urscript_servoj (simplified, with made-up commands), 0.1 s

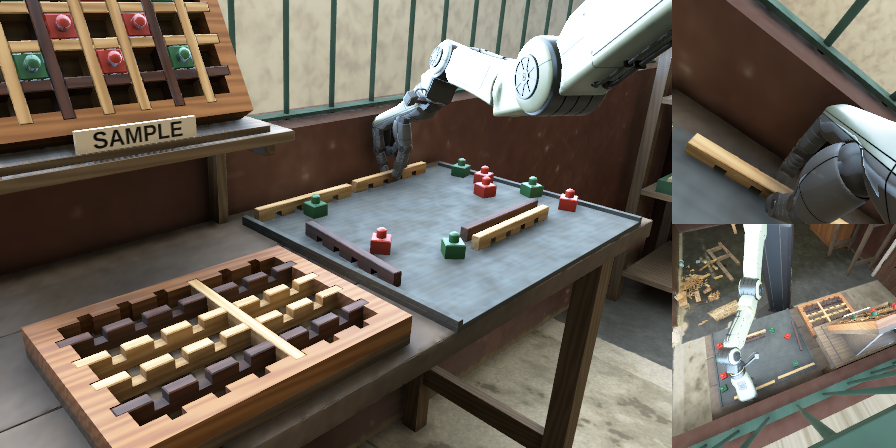R joints -4 48 44 19 -60 -32, 841 134 36, 0 1 -100, 85 52 0, 2, tips 20 40 149, 22 70 151, 8 52 90, -13 48 80. Torso joints 578. Base. Camera -332 433 393, 92 -14 -37, -15 -99 3
servoj([-0.0777, 0.8378, 0.7738, 0.3282, -1.0475, -0.5539])
rq_move(250)
set_thumb([0.020, 0.040, 0.149])
set_index([0.022, 0.070, 0.151])
set_middle([0.008, 0.052, 0.090])
set_ring([-0.013, 0.048, 0.080])
set_torso([0.578])
set_base([0.000, 0.000, 0.0000])

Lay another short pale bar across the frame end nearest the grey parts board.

rq_move(255)
set_thumb([0.020, 0.045, 0.147])
set_index([0.022, 0.064, 0.148])
set_middle([0.008, 0.052, 0.087])
set_ring([-0.013, 0.048, 0.077])
set_base([0.000, 0.000, -0.0001])
